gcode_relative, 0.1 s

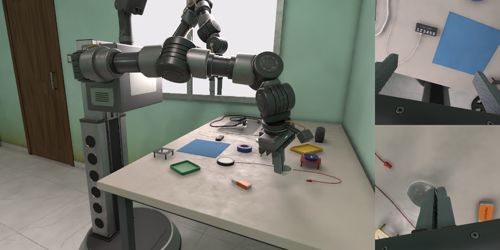R 734 -255 864, 12 25 -96, -42 -86 -28, 3. L 441 114 1027, 0 0 -100, 0 -100 0, 110. Base. Camera 731 -923 1140, -37 90 -24, 92 38 0

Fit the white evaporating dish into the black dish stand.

T1 G91 G1 X-8.3 Y1.4 Z17.6 A0.0 B-0.2 C2.3 S3.5
